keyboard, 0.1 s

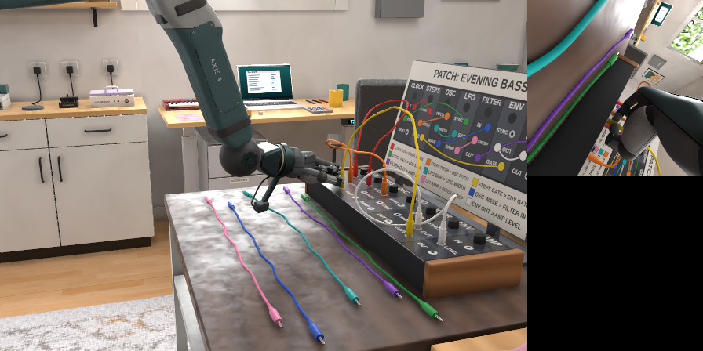R 164 303 1005, 95 29 -14, 15 -1 99, 0, tips 16 37 106, 19 55 109, 6 45 63. Camera 1188, 0 28 96, 100 1 0

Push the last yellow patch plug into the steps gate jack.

> thumb -1 -1 1
